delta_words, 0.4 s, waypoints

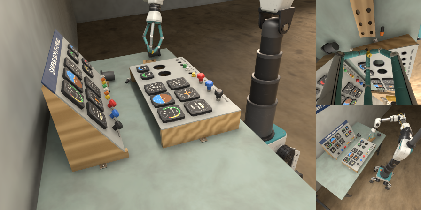R -70 458 1294, -16 93 -33, 83 -6 -55, 12, tips 0 -12 198, 11 5 198, -12 4 199. Base. Camera 1392, -4 53 85, 100 8 0

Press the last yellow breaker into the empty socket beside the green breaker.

R right 110 near 80 tipaway 2 cw 20 tipright 21 close 12t500513495i480490491m521489490 B500500499
